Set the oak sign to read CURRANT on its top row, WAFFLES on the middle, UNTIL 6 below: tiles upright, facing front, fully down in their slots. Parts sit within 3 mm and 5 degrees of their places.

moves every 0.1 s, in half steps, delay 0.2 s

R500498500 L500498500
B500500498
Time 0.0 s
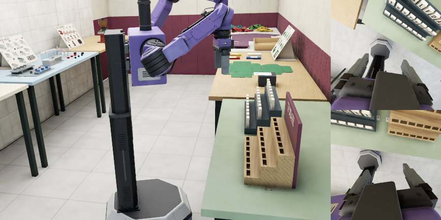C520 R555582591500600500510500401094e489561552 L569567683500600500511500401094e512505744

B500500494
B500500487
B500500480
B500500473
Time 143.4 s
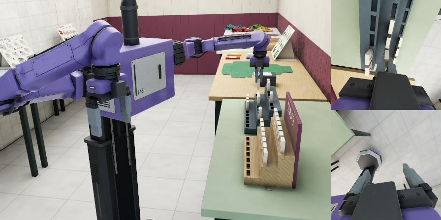C520 R462582451500600500440500420094e387561466 L618616673501600500403501523011e535571687

L458498372
L455514365
L455520365
L456522363
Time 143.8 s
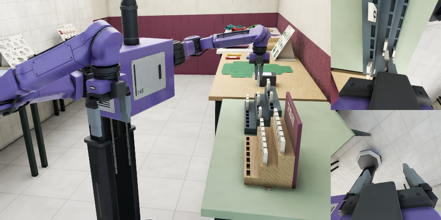C520 R462582451500600500440500420094e387561466 L611612654501600501403501523011e535570687

L455524365
L455524365
L455524365
L456522363
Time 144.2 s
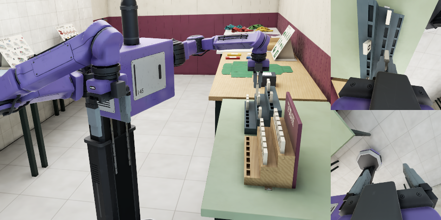C520 R462582451500600500441500420094e387561466 L605616634501600501403500523011e538569686

L456522363
L453522364498500500500
L455522365496500497500
L455522365
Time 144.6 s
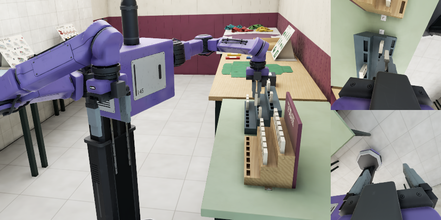C520 R462582451500600500441500420094e387561466 L598620611500600501403500523011e548568681

L455522365494500497500
L456522363494500497500
L456522363493500495500
L457520363e568500401
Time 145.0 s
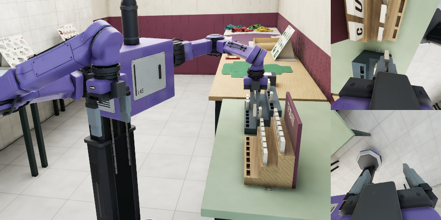C520 R462582451500600500441500420094e387561466 L590624589502600499403502523011e560567670

L455520365493500495500e562506392
L456522363e555508384
L456522363493500495500e548506379
L457522363e537508375
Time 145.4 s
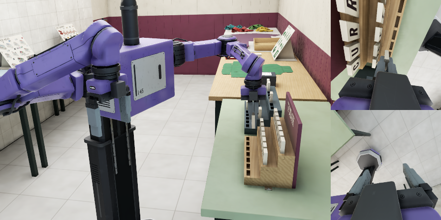C520 R462582451500600500440500420094e387561466 L582629563505600497403506523011e574566649

L457520365493500495500e527510373
L457522363e518512369
L456522363493500495500e507516371
L457524365e497514369
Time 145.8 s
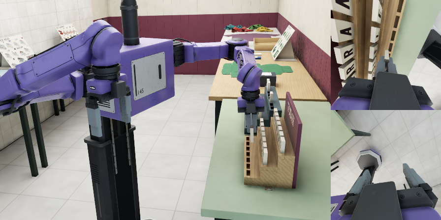C520 R462582451500600500441500420094e387561466 L576632544507600495403508523011e579567632

L458526372493500495500e487518377
L464526383e481522390
L470528404
L477528428
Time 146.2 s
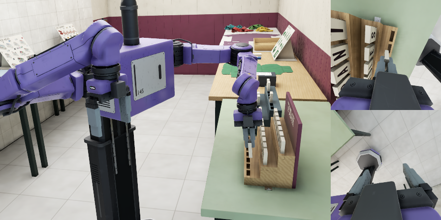C520 R462582450500600500441500420094e387561466 L568637519510599492403511523011e578570605

L486526457
L494522478
L499514494
hold
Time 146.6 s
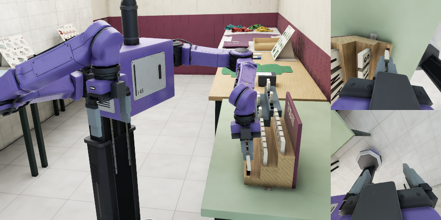C520 R462582450500600500441500420094e387561466 L565642509510599491403512522011e575573596

hold
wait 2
L500502500
L500508500
L499510504
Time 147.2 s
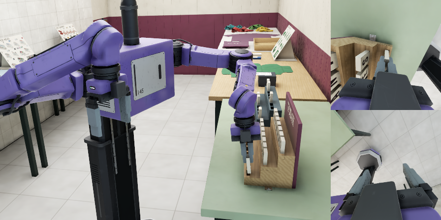C520 R462582451500600500440500420094e387561466 L565643509510599491403512522011e575573596

L497508507
L497504507
L499504504503500505500
L502506502507500507500
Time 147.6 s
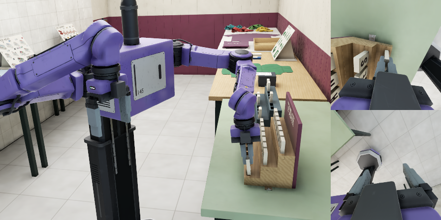C520 R462582451500600500440500420094e387561466 L565645510510599491403512522011e575574596

L504508499510500510500
L505510497512500511500
L505510497512500511500
L505508497510500510500
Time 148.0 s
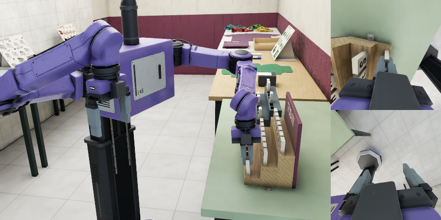C520 R461582450500600500440500420094e387561466 L565646510506600494403507523011e575575594

L504508499507500507500
L502508498
hold
hold
